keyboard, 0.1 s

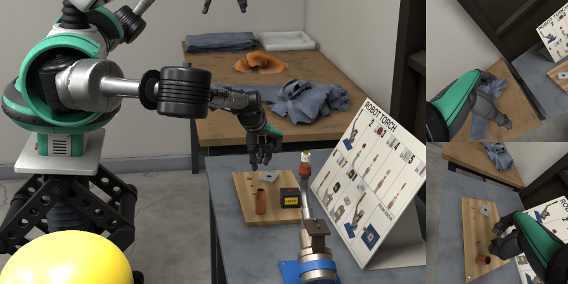R 107 638 1431, -1 100 0, 53 1 85, 28, tips 15 25 125, 24 68 126, 6 68 126, -10 40 66, -21 39 60. L 28 314 1857, 0 100 0, -100 0 -9, 96, tips 15 12 123, 21 -106 124, 4 -106 125, -13 -107 122, -28 -104 102. Base. Camera 777, -1 38 93, 100 2 0

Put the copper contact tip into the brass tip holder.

R> a1 f14 w2
